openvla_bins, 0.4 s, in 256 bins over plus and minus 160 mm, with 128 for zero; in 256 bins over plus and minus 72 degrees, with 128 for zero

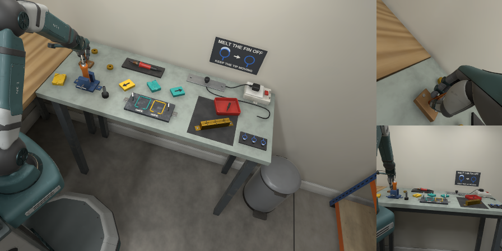R -479 -313 1186, -14 53 83, 10 -83 55, 2, tips 16 38 123, 24 55 125, 6 55 125. Base. Camera 860, 14 -60 -79

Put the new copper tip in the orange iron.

130 119 116 128 128 128 0 128 128 128 128 128 128 128 128 128 128 128 128
